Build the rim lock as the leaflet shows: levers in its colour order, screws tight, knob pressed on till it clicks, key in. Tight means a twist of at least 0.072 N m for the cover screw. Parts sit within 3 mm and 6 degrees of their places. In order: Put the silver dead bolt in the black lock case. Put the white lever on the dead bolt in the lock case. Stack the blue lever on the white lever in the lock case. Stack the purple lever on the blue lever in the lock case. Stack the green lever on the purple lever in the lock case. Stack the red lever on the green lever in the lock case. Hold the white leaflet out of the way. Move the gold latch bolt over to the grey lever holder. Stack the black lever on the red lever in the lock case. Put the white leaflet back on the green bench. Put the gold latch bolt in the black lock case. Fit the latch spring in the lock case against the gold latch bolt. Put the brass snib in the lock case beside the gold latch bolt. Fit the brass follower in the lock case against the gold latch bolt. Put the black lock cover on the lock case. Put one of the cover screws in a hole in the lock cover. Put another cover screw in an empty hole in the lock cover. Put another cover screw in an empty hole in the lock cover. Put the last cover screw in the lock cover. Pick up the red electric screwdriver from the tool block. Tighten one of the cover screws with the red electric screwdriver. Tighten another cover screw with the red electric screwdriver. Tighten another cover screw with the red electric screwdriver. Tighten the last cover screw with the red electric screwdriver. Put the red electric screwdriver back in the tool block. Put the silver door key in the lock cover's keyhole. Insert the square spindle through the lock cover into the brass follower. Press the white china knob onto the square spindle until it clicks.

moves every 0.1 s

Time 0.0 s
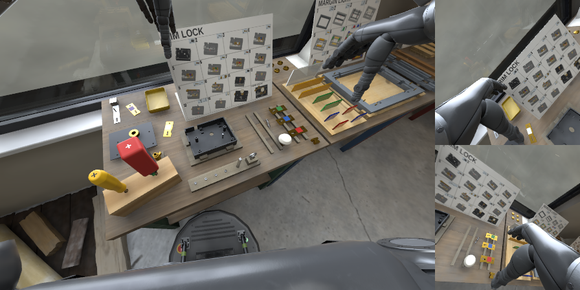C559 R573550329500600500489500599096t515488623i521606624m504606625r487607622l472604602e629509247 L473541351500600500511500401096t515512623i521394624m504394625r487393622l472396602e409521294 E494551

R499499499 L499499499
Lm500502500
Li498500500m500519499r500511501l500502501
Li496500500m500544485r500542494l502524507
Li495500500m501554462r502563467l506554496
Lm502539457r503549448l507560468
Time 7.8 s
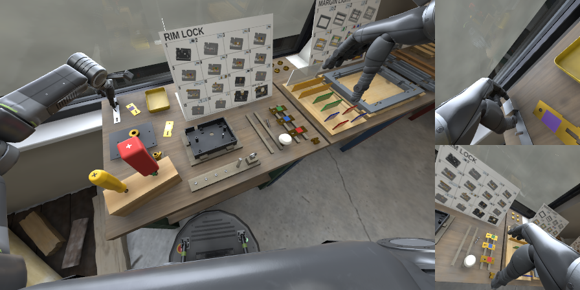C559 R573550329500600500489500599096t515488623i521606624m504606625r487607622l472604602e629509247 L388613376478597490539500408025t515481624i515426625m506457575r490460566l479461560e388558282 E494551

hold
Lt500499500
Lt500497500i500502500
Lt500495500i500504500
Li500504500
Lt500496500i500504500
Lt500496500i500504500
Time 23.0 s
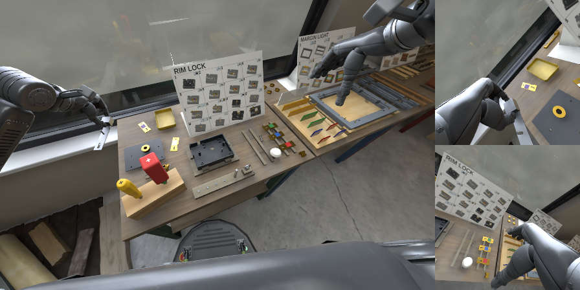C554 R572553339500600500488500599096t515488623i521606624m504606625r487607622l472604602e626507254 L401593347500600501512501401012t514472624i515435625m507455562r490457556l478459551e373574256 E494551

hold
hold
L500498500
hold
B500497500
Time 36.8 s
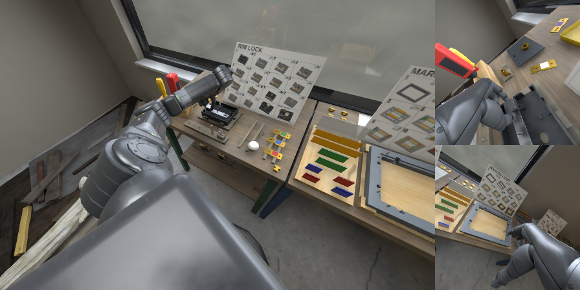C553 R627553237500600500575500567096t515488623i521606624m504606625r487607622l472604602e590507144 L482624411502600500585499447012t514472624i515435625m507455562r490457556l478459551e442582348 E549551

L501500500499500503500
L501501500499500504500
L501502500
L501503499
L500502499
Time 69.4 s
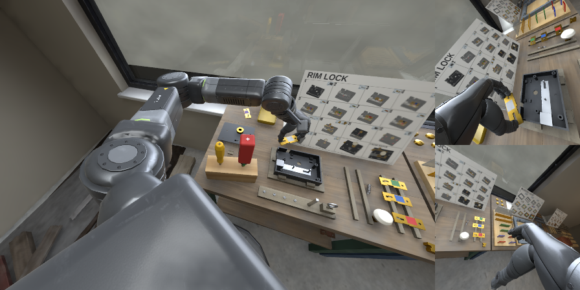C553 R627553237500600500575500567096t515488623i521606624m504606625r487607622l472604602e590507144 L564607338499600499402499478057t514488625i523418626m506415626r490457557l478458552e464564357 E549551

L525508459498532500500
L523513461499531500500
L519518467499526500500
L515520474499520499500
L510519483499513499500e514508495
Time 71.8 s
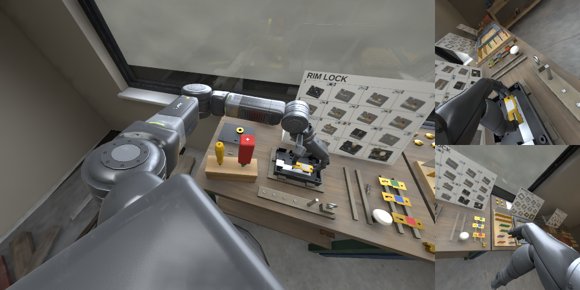C553 R627553237500600500575500567096t515488623i521606624m504606625r487607622l472604602e590507144 L575622319498600498405499530057t514488625i523418626m506415626r490457557l478458552e480572354 E549551

L499500500499500500500
L498502500
L498503500499499500500
L498504500
L499504500
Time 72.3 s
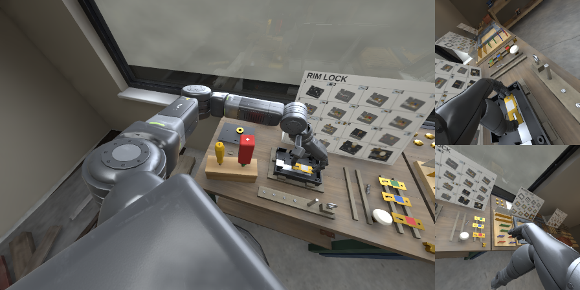C553 R627553237500600500575500567096t515488623i521606624m504606625r487607622l472604602e590507144 L575623319498600496404499529057t514488625i523417626m506415626r490457557l478458552e479573354 E549551

L499504500
L499503500
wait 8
Lt503477496i499512498m500512497
Lt502488499i500505500m500507499r500502503l500500501
Lt501500500i500499500m500501500r501503505l501502506
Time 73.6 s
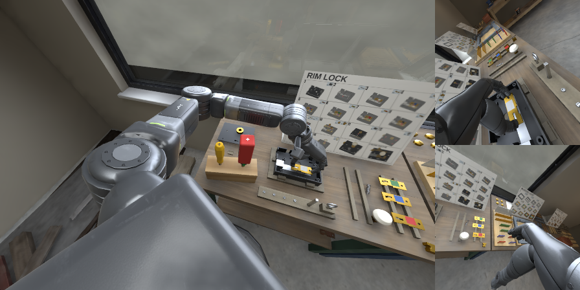C553 R627553237500600500575500567096t515488623i521606624m504606625r487607622l472604602e590507144 L575625319498600496404499529057t514488625i523418625m506415626r490458557l478458552e479574354 E549551

Lt501505500i500496500m500499500r500501505l501502507
Li500495500r500500503
Lt501505500i500497500r500500502l500501503
Lt501502500r500500502
Lr500500502
Lt500499500r500500502
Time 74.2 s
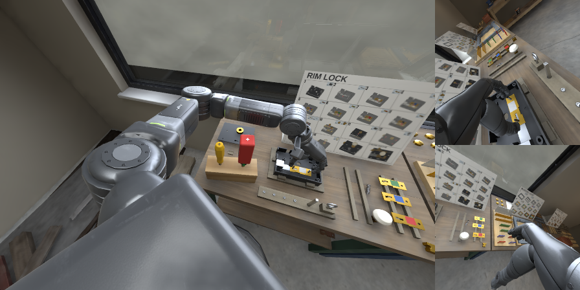C553 R627553237500600500575500567096t515488623i521606624m504606625r487607622l472604602e590507144 L575625319498600496404499529065t515493625i523413626m506414626r490459565l478461560e479574354 E549551

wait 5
L499498501
L499495501
L499489501
L500482500
L499477502500499500500
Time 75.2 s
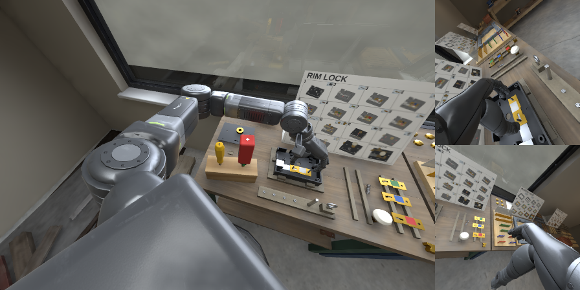C553 R627553237500600500575500567096t515488623i521606624m504606625r487607622l472604602e590507144 L575621319498600496404499529064t515493625i523413626m506414626r490459565l478461560e479572354 E549551

L496474506500498500500
L492475514500494500500
L486477522501490500500
L480481531501486500500e474486507
L475484538501482500500e467486506
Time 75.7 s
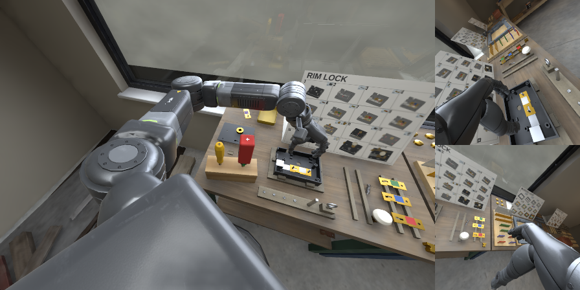C553 R627553237500600500575500567096t515488623i521606624m504606625r487607622l472604602e590507144 L570609328498600497401499516064t515493625i523413626m506414626r490459565l478461560e472566357 E549551

L472487542500480500500e464488504
L471487544501479500500
L471489544501480500500
L471487545501479500500
L472488543501479500500
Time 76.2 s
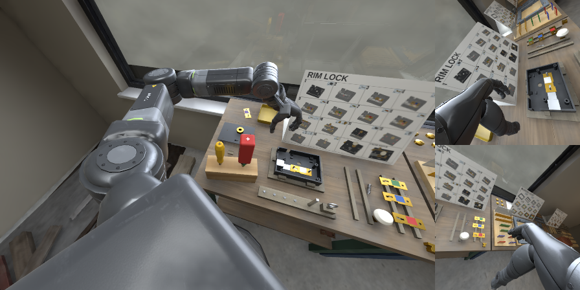C553 R627553237500600500575500567096t515488623i521606624m504606625r487607622l472604602e590507144 L555602351500600498402499479064t515493625i523413626m506414626r490459565l478461560e454560357 E549551

L472488543501479501500
L472488544501479501500
L472488545501479500500
L474489541501481500500e483490496
L477490536501483501500
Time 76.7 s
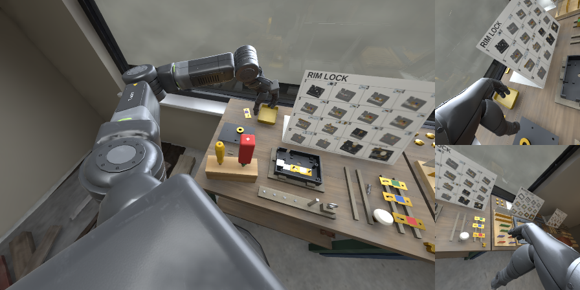C553 R627553237500600500575500567096t515488623i521606624m504606625r487607622l472604602e590507144 L541597373500600499417499444064t515493625i523413626m506414626r490459565l478461560e442556355 E549551

L482492527501487501500
L488495518501491501500
L494496510501495500500
hold
L499499501
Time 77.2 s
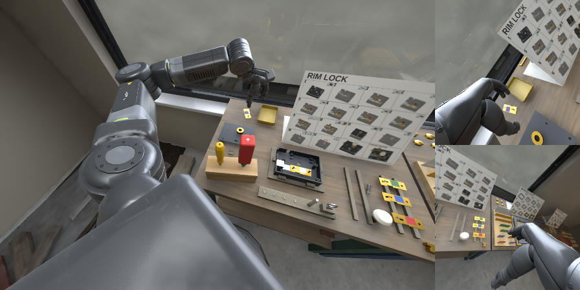C553 R627553237500600500575500567096t515488623i521606624m504606625r487607622l472604602e590507144 L536595382500600500426500433064t515493625i523413626m506414626r490459565l478461560e440555354 E549551

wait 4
L501499499
hold
hold
hold
B501496505
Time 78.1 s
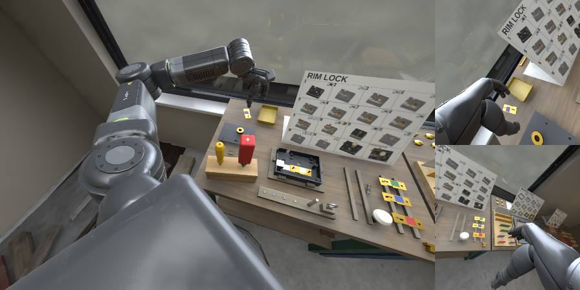C553 R627553237500600500575500567096t515488623i521606624m504606625r487607622l472604602e590507144 L536595382500600500426500433064t515493625i523413626m506414626r490459565l478461560e440555355 E549551

B505486518
B510472536
B515460552
B517454559
B517454559
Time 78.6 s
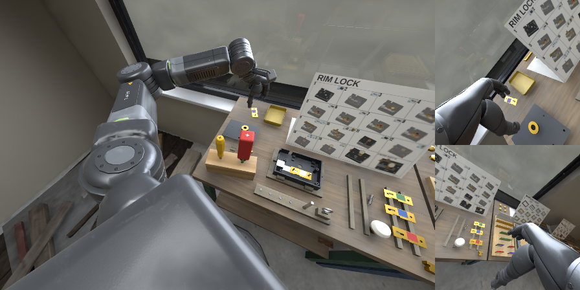C553 R628553236500600500575500567096t515488623i521606624m504606625r487607622l472604602e591508143 L537594381500600500426500433064t515493625i523413626m506414626r490459565l478461560e441555355 E549551

B514461550
L496502504 B510473536
B505487517
hold
hold
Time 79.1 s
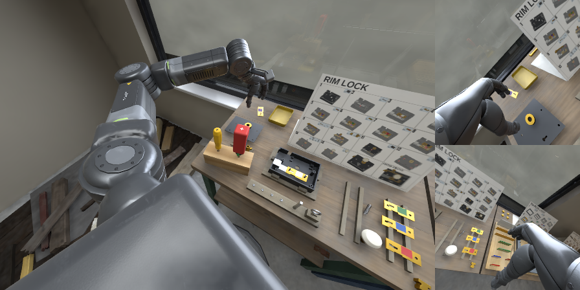C553 R627553238500600500574501567096t515488623i521606624m504606625r487607622l472604602e589506145 L535595382499600500426500433064t515493625i523413626m506414626r490459565l478461560e438555355 E549551

hold
hold
hold
hold
hold
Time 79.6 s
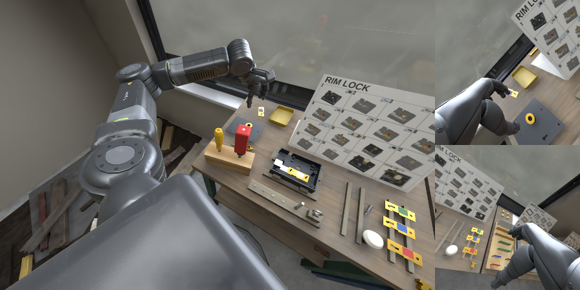C553 R627553237500600500575500567096t515488623i521606624m504606625r487607622l472604602e590507144 L536595382499600500426500433064t515493625i523413626m506414626r490459565l478461560e440555355 E549551

hold
E498500
E485500
E458500
E424500
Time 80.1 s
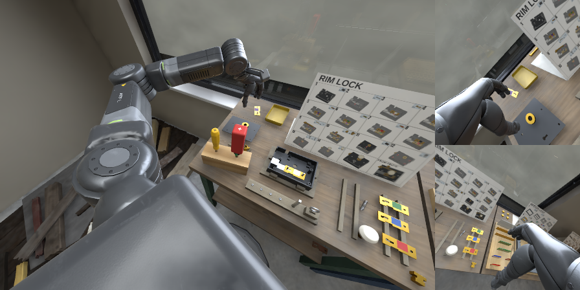C553 R627553244500600500571500571096t515488623i521606624m504606625r487607622l472604602e595507149 L528595384500600500430500429064t515493625i523413626m506414626r490459565l478461560e434555351 E545551

E391500
E369500
E361500
E367500
E388500
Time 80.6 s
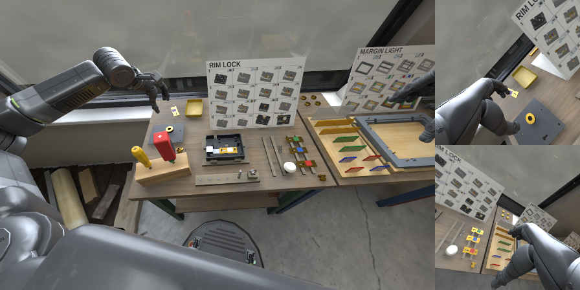C554 R596553318500600500514500599096t515488623i521606624m504606625r487607622l472604602e627507222 L432594369500600500487500401064t515493625i523413626m506414626r490459565l478461560e377555286 E508551

E421500
hold
hold
hold
hold
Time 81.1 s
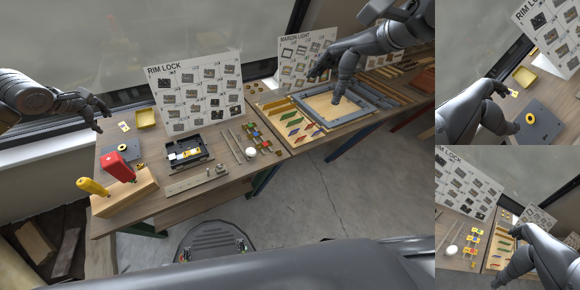C554 R570553340500600500487500599096t515488623i521606624m504606625r487607622l472604602e626507257 L398594346500600500514500401064t515493625i523413626m506414626r490459565l478461560e367555251 E493551

hold
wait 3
Ri501500500r500494501l500499500
Ri502500500m501500500r500467498l502482507
Rm502500500r502439474l505451500
Ri502500500m502500500r502447453l507439474
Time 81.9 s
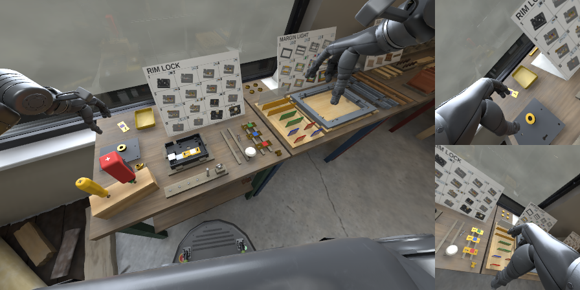C554 R570553340500600500486500599096t515488623i523605624m505606625r487553607l474565607e626507257 L398594345500600500514500401064t515493625i523413626m506414626r490459565l478461560e367555251 E493551

Rr504473453l505458452
Rl503486463
Rr500499492l500500482
Rr500500498l500501496
R501499500r500500498l500501497
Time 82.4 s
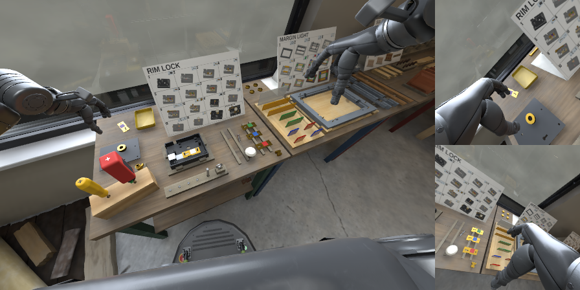C554 R570553340500600500486500599096t515488623i524605624m506606625r490540569l478538561e626507257 L398594345500600500514500401064t515493625i523413626m506414626r490459565l478461560e367555251 E493551

R504499500r500500498
R511500501r500500498
R519500502499500501500r500500498l501500500
R526501502499500502500e510517492
R532504502498499503500e512522491
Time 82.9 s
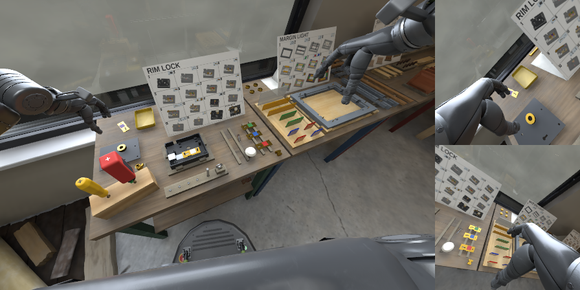C554 R578553341498600499486501599096t515488623i524605624m506606625r490540567l479539560e629512255 L398594345500600500514500401064t515493625i523413626m506414626r490459565l478461560e367555251 E493551

R535508502498497503500e514528492
R537513502497495503500e514534495
R536520502496493504500e514541498
R531527503496490505500e512545501
R524533505496486506500e509549507
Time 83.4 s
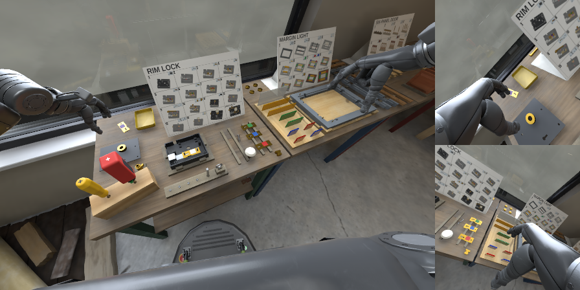C554 R595564342490599492473505596096t515488623i524605624m506606625r490540566l479539560e636531253 L398594346500600500514500401064t515493625i523413626m506414626r490459565l478461560e367555251 E493551

R514538507496482506500e505551515
R502540509497477506500e500550523
R490542512498473506500e494548531
R478540515500470506500e488544538
R467535518502467505500e483536543
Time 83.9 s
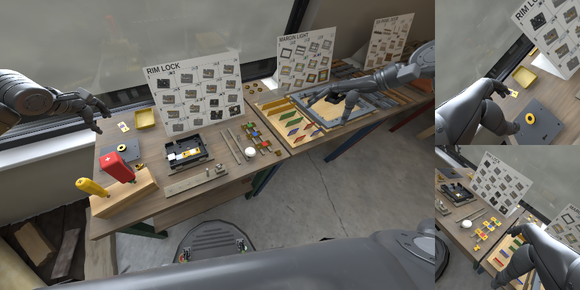C554 R591584348485597483432503574096t515488623i524605624m506606625r490540566l479539560e634557266 L398594345500600500514500401064t515493625i523413626m506414626r490459565l478461560e367555251 E493551

R459529519504465504500e478527547
R453522519506464503500e474519549
R450516518507463502500e471511549
R451509517508464501500e469503547
R453503515508466501500e468497543
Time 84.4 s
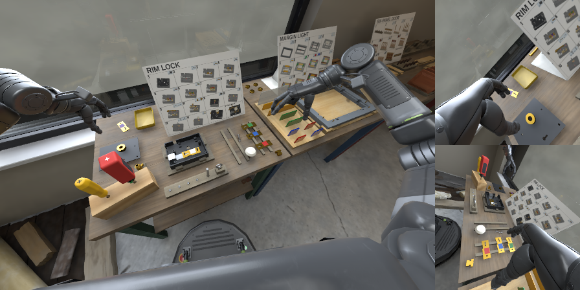C554 R567594358492599485402494517096t515488623i524605624m506606625r490540566l479539560e621565291 L398594345500600499514500401064t515493625i523413626m506414626r490459565l478461560e367555250 E493551

R456499513509469500500e468492538
R460496510509471499500e470488533
R466493508508475498500e472486529
R473493507507479498500e475487524
R478492506506482499500e479487518
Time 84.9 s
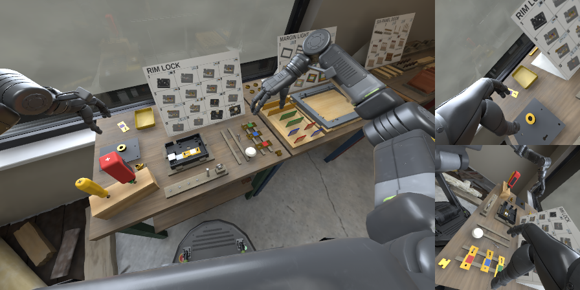C554 R549592364499600497405498470096t515488623i524605624m506606625r490540566l479539560e606559308 L398594345500600500514500401064t515493625i523413626m506414626r490459565l478461560e367555250 E493551

R485493503504487499500e485489512
R490495501503492499500e490493508
R495497500
R499499500501499500500
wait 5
R501498498
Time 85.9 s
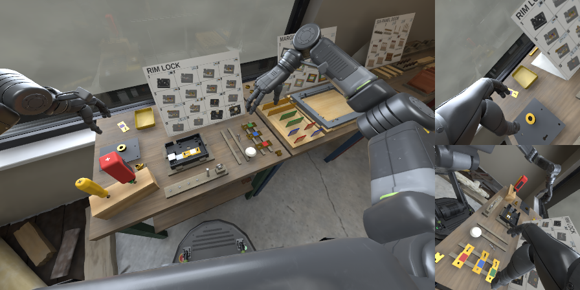C554 R546590365500600500408500460096t515488623i524605624m506606625r490540566l479539560e601556311 L398594345500600500514500401064t515493625i523413626m506414626r490459565l478461560e367555250 E493551

hold
R501498498
hold
hold
R501505499t500502501i500495501m500498500
R501512499t500505501i500493501m500495500
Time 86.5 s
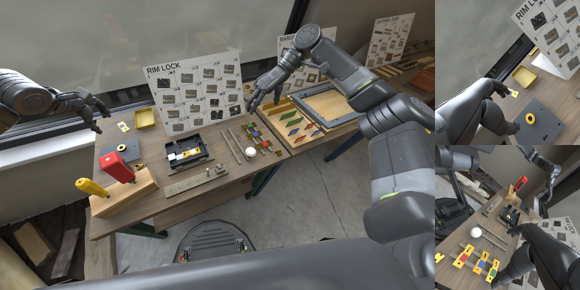C554 R546591364500600500408500460096t515488623i524604625m506606625r490540566l479539560e601556311 L398594345500600500514500401064t515493625i523413626m506414626r490459565l478461560e367555250 E493551

R501523499t500504501m500495500
R501532499t500505501m500495500
R501543499499500500500t500505501i500498500m500499500
R501548499t500514502i499494501m500495500r500500498l500500498e497518498
R500546499t500503500i500499500m500498500r500500499l500500499e497516498
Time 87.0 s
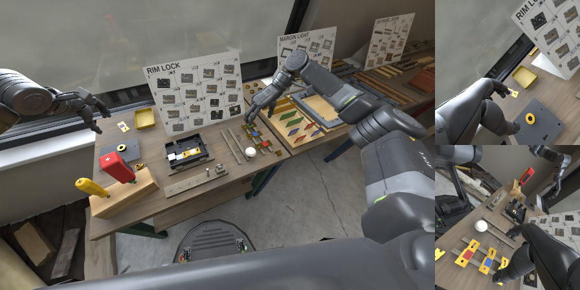C554 R546610364500600499408500460084t515498625i524596626m506599625r490540566l479539559e601564310 L398594345500600500514500401064t515493625i523413626m506414626r490459565l478461560e367555250 E493551

R500539499t500497499i500502500l500500501
R500530499r500500501l500500501
R501521499
R501512499
R501506499
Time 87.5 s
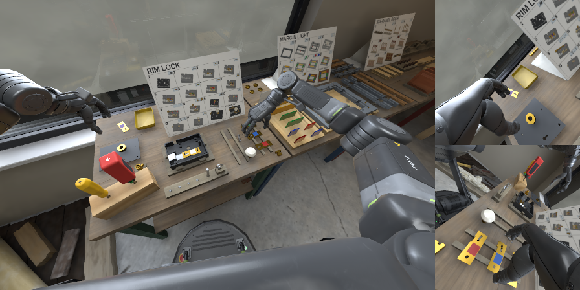C554 R546624364500600499408500460087t515496624i524598626m506598625r490540566l478539560e599570309 L398594345500600500514500401064t515493625i523413626m506414626r490459565l478461560e367555250 E493551

R500502499
hold
hold
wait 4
R502501500
R503503501501500500500
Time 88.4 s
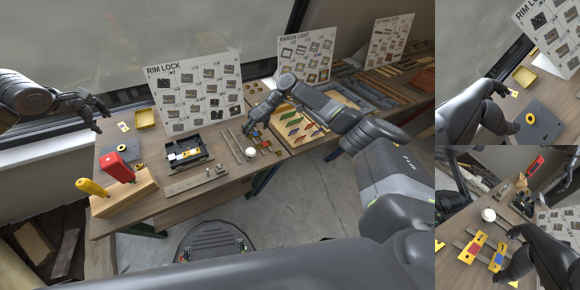C554 R546625364500600499408500460087t515496624i524598626m506598625r490540566l478539560e599571309 L398594345500600500514500401064t515493625i523413626m506414626r490459565l478461560e367555250 E493551

R502508501
R502511501
R501511500
R501508499
R500504499
